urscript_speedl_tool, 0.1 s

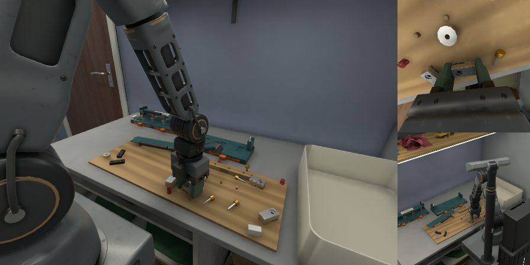R -21 349 398, 0 100 0, 73 0 -68, 44. Base. Camera 377, 0 41 91, 100 -1 0

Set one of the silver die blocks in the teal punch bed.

speedl(in_tool([0.009, 0.001, -0.118, 0.00, 0.00, -1.05]), a=5)
rq_move(155)
set_base([0.000, 0.000, 0.00])
